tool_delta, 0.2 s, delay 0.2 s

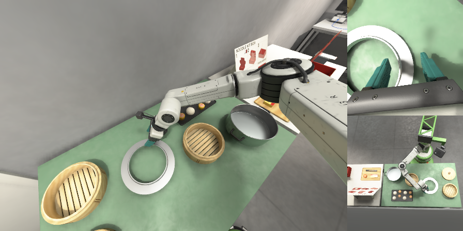R -120 514 265, -48 88 0, -1 0 100, 66. Base. Head -24 52. Camera 577, 0 79 61, 100 0 0

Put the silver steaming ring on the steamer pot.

R480498534500500500500 B500500500 E501500
